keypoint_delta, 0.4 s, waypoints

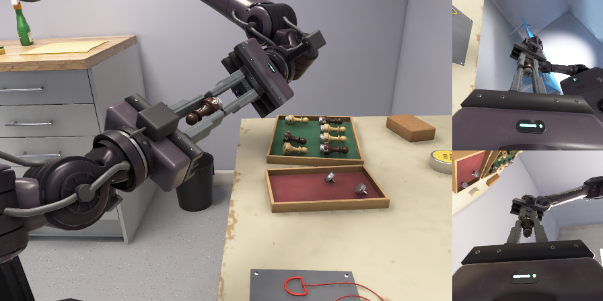R -36 158 460, 61 -8 79, -71 -50 49, 26. L -17 154 484, -62 13 -77, -55 -77 31, 19. Camera 350, -2 43 90, 100 5 0

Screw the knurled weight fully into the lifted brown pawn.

R503502500470491523518501486 L499499499497522505505482493
